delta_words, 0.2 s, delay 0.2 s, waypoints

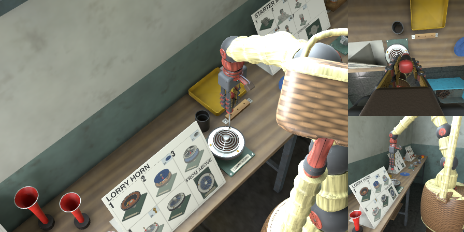R 113 1305 970, 0 100 0, 75 0 66, 30. Base. Camera 1552, -6 82 58, 100 7 0

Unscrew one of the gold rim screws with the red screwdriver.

R right 0 ccw 37 close 30 B500500500
